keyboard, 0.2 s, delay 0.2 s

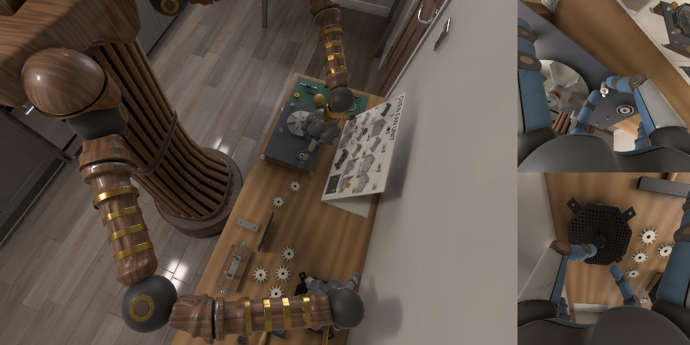R 174 938 -27, -1 100 1, -51 -1 86, 44, tips 0 -32 179, 146 0 157, 0 32 179, -146 0 157. L 215 976 584, -13 99 7, 87 15 -47, 21, tips 0 20 179, 138 0 164, 0 -21 179, -138 0 164. Base. Camera 1938, -2 91 41, 100 2 0

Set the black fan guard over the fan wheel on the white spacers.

R> d1 f2 s1 x1 L> d1 r33 w24 l1 z12 thumb 0 3 0 index 1 0 -2 middle 0 -3 0 ring -1 0 -1
